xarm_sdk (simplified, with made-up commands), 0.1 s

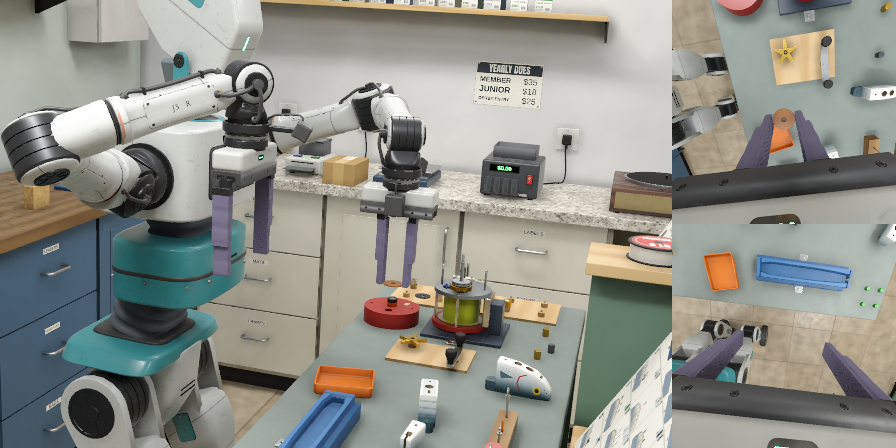R 320 -340 271, 0 0 -100, 0 -100 0, 128. L 471 -18 173, -1 1 -100, 100 3 -1, 35. Base. Camera 877 -1585 654, -31 92 -23, 94 33 5
right.set_servo_cartesian([320.0, -339.7, 271.3, 179.7, -0.1, -0.1])
right.set_gripper_position(850)
left.set_servo_cartesian([471.5, -18.2, 173.3, -179.6, -0.3, 91.6])
left.set_gripper_position(234)
base.move(0.0, 0.0, 0.0)

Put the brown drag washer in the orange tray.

right.set_servo_cartesian([320.0, -339.8, 271.3, 179.8, -0.1, -0.1])
left.set_servo_cartesian([453.9, -70.3, 155.3, -179.9, 0.0, 91.5])
left.set_gripper_position(225)
